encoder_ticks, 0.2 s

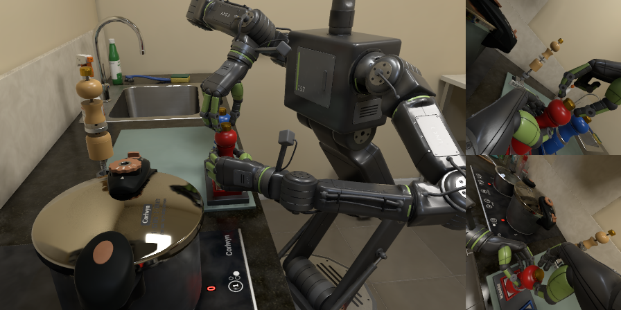R joints 115 4 -93 100 77 -81 83, 430 108 197, 1 -4 -100, 97 25 0, 30, tips 15 23 124, 24 68 125, 6 68 125, -10 42 58, -22 41 53. L joints 24 59 -36 109 140 -34 7, 430 117 128, -26 -96 -8, -97 26 -1, 27, tips 15 -25 124, 20 -66 126, 4 -67 125, -13 -71 122, -28 -64 109. Torso joints 430. Base. Camera 747 791 487, -40 -80 -44, -89 45 0
3352,2094,993,3182,2921,1122,2993,30,15,23,124,24,68,125,6,68,125,-10,42,58,-22,41,53,2326,2714,1643,3292,3645,1664,2125,27,15,-25,124,20,-66,126,4,-67,125,-13,-71,122,-28,-64,109,430,0,0,2048

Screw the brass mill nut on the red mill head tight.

3293,2173,1035,3195,2959,1262,2663,30,15,24,124,24,69,125,6,69,125,-10,41,63,-21,40,56,2325,2715,1642,3293,3647,1663,2128,12,17,-55,114,20,-47,119,4,-55,121,-13,-68,121,-31,-63,109,430,0,0,2048
